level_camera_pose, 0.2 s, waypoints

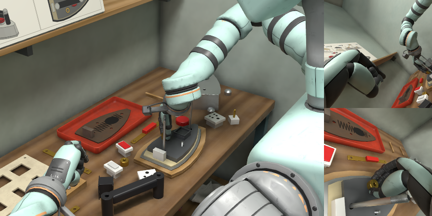R 26 603 946, -1 100 -1, -15 1 99, 13, tips 10 26 104, 20 52 105, 5 51 104. L -134 484 665, 18 53 83, -11 85 -51, 0, tips 18 -37 67, 15 -39 104, 5 -37 62. Base. Camera 650, 1 49 87, 100 -3 0
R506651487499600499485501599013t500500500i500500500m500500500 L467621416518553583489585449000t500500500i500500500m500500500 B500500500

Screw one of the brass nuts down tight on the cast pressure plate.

R506651487500600499533500595000t505517494i499495498m500495498 L467621416518553583488585448000i500499501
